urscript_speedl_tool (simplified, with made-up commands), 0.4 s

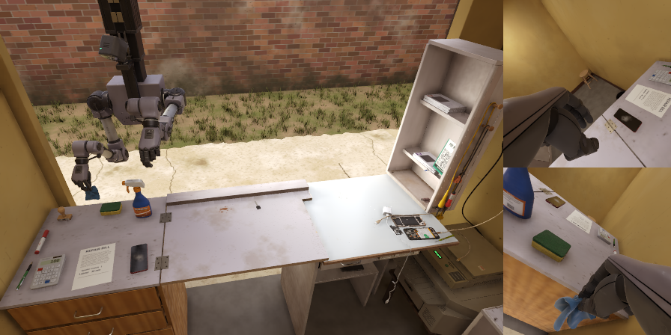R -867 995 1238, 0 100 3, 7 3 -100, 0, tips 14 36 125, 21 49 125, 5 48 125, -12 43 56, -28 40 51. L -412 663 1002, 0 100 0, -1 0 100, 26, tips 15 -26 125, 22 -67 126, 5 -67 125, -11 -40 66, -27 -37 59. Base. Camera 1086, 0 57 82, 100 0 0

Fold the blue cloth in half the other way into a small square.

right: speedl(in_tool([0.001, 0.001, 0.027, 0.06, 0.00, -0.01]), a=5)
right: rq_move(255)
right: set_thumb([0.000, 0.000, 0.000])
right: set_index([0.000, 0.000, 0.000])
right: set_middle([0.000, 0.000, 0.000])
right: set_ring([0.000, 0.000, 0.000])
right: set_little([0.000, 0.000, 0.000])
left: speedl(in_tool([0.000, 0.000, 0.000, 0.00, 0.00, 0.00]), a=5)
left: rq_move(186)
left: set_thumb([0.000, 0.000, 0.000])
left: set_index([0.000, 0.000, 0.000])
left: set_middle([0.000, 0.000, 0.000])
left: set_ring([0.000, 0.000, 0.000])
left: set_little([0.000, 0.000, 0.000])
set_base([0.000, 0.000, 0.000])
